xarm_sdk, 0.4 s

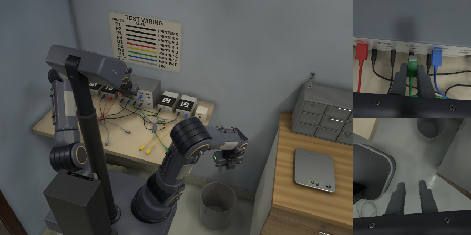R 275 -384 135, 18 10 -98, 49 -87 0, 22. L 645 203 93, 42 0 -91, 0 -100 0, 15. Base. Camera -547 -414 1116, 72 21 -66, 31 -95 3
right.set_servo_cartesian([274.7, -384.0, 135.4, -179.8, -11.8, 29.6])
right.set_gripper_position(166)
left.set_servo_cartesian([644.6, 203.4, 92.7, 180.0, -25.1, -0.2])
left.set_gripper_position(114)
base.move(0.0, 0.0, 0.0)

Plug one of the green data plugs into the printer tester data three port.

left.set_servo_cartesian([646.8, 204.3, 93.9, 180.0, -25.1, -0.2])
left.set_gripper_position(1)
base.move(0.1, 0.0, 0.0)
